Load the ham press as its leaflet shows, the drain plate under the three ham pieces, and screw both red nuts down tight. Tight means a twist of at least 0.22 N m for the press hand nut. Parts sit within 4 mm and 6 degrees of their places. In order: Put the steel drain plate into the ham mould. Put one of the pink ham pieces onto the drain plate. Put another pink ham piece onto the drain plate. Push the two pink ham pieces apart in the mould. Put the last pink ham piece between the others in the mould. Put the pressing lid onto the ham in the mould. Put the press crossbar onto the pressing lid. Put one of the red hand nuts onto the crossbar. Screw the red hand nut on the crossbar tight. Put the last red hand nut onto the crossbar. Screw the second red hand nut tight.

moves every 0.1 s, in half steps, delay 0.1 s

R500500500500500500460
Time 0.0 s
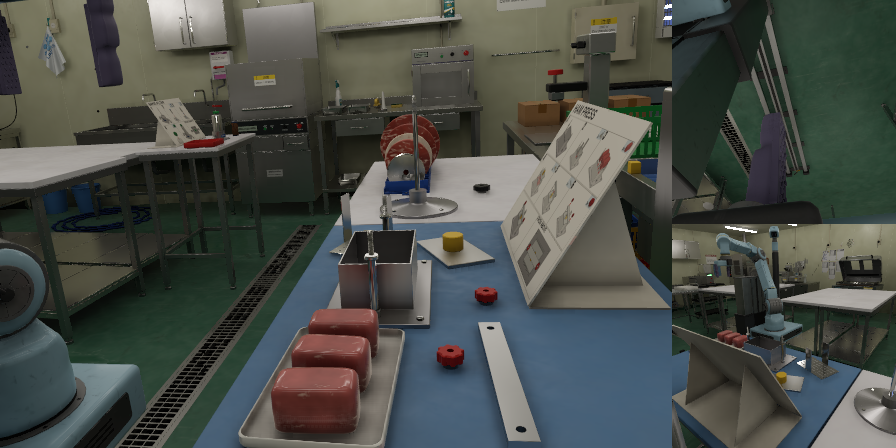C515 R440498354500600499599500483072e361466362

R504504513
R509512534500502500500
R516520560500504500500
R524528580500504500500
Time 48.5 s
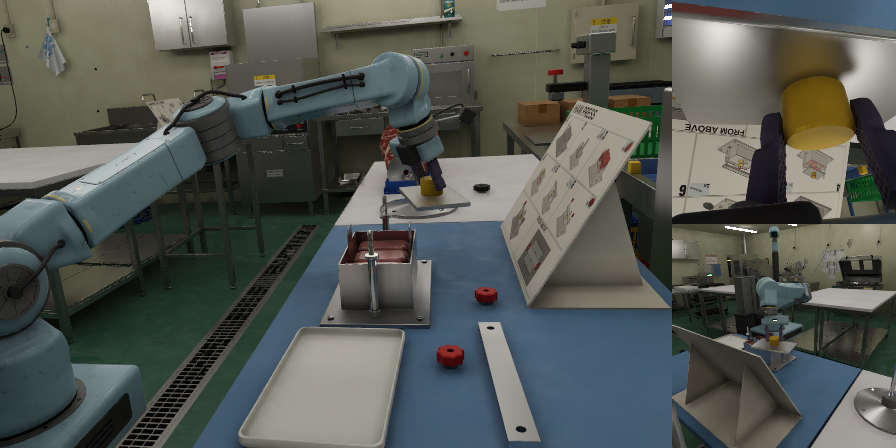C515 R538550488533593516457500590039e440517486

R435458430500516500500
R430476423500516500500
R429490420500516500500
R428502422499516502500
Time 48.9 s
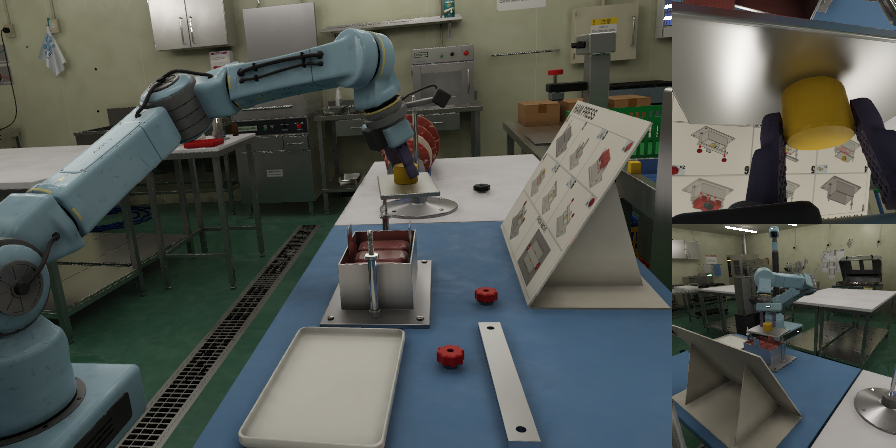C515 R523544472535593512468500595039e428508489

R439522435499514502500e462498516
R455538452500514500500
R477542475500510500500
R492536489
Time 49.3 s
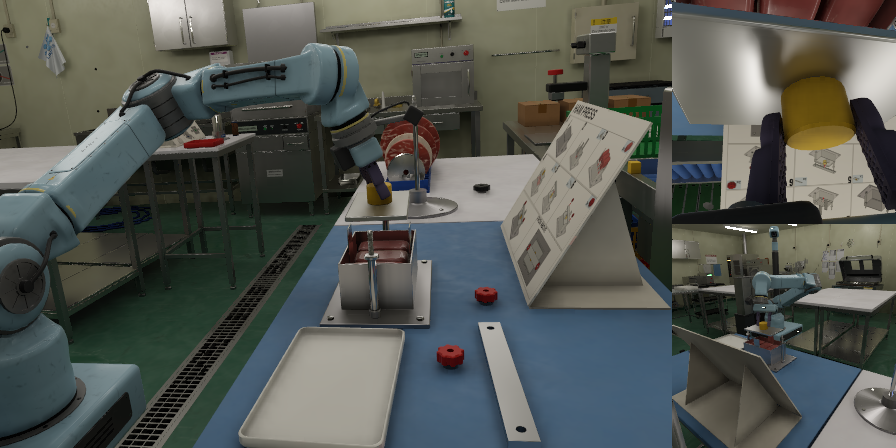C515 R513551461536593509477500597039e422510493

R499520497500502500500
R498506499
hold
R500498500
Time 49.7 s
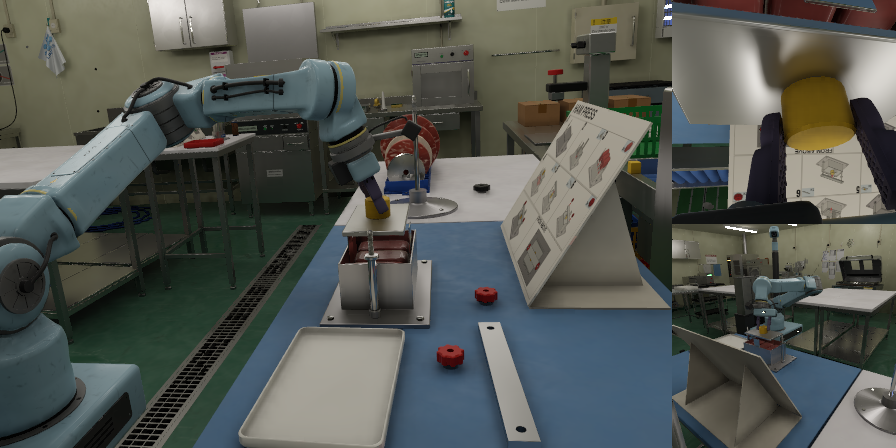C515 R513554461536593508478500597039e422512494

hold
R500506500
R498514499
R497524501
R497530501
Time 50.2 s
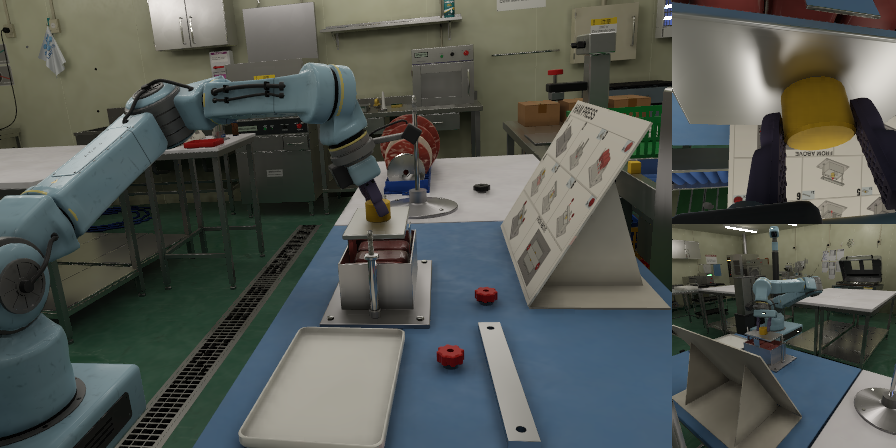C515 R513557461536593508478500597039e422514495

R500540500
R500546500
R500540500
R498526499
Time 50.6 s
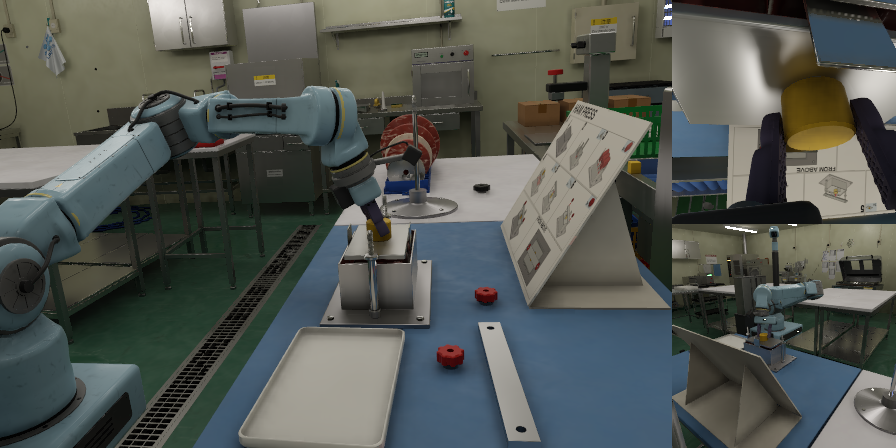C515 R513566461536593508478500597039e423520497

R498512499
hold
hold
R500502500500500500511
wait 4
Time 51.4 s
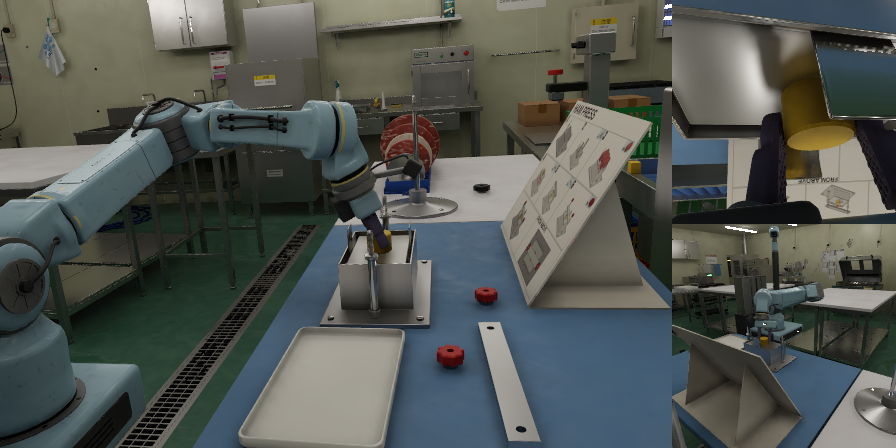C515 R513569461536593508478500597039e423520497

hold
hold
hold
hold
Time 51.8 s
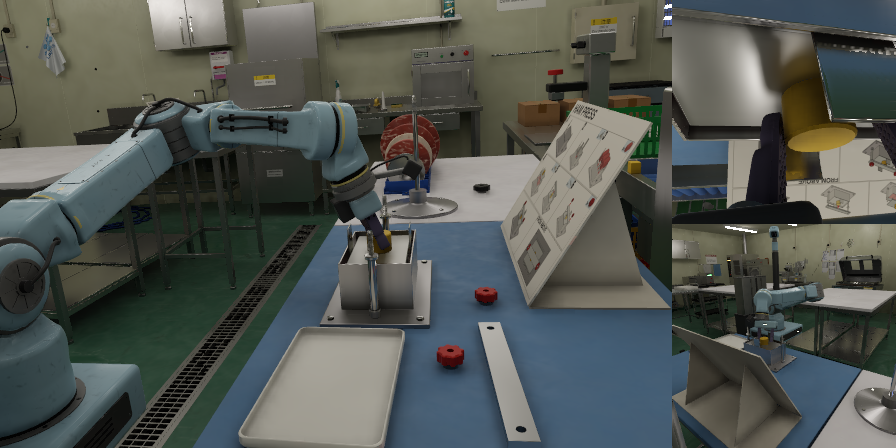C515 R513569461536593508478500597050e423521497

hold
R502482496
R504464493500498500507
R515446483500486500500e517454473
R530436473501472503500e537434451
